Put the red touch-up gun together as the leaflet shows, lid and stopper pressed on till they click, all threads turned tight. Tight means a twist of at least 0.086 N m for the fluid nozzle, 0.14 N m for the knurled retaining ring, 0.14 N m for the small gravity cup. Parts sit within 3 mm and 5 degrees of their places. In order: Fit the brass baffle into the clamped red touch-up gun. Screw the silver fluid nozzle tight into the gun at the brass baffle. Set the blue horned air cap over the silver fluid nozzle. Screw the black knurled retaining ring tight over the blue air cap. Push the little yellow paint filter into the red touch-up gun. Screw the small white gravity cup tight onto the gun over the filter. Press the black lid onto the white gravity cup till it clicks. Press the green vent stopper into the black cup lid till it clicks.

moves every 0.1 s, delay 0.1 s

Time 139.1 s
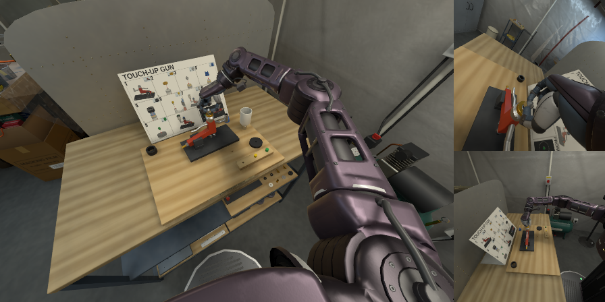C551 R484586368487599491402486485005t514526591i516550592m505538553r491536547l482535543e548547323

R499499498
hold
R500500498t502505498i501494496
hold
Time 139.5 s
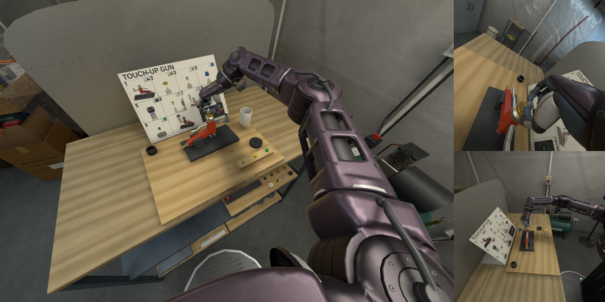C551 R484586368487599491402486485005t515526591i516549592m505538553r491536547l482535543e549547323

hold
R500499499
R500499500
R499499500
